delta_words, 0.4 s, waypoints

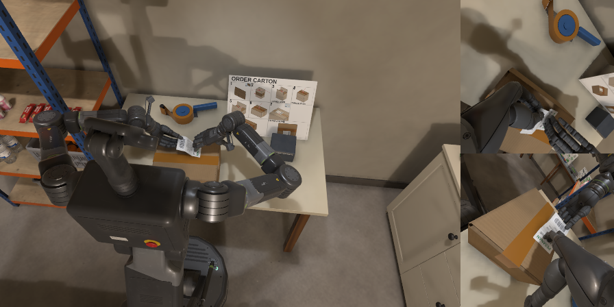R -70 1098 790, 10 98 14, -99 10 0, 96, tips 15 -36 106, 21 129 107, 4 130 108, -13 131 104, -31 125 83. L -223 1060 824, 91 41 -11, 36 -87 -33, 0, tips 15 -41 124, 21 -51 126, 4 -51 125, -12 -48 121, -28 -49 109. Base. Camera 2047, 0 82 57, 100 0 0

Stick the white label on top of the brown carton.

R left 1 down 13t501500500i500500500m500500500r500500500l500500500 L down 4t501487495i500509496m500503498r501501499l500500500 B500500500
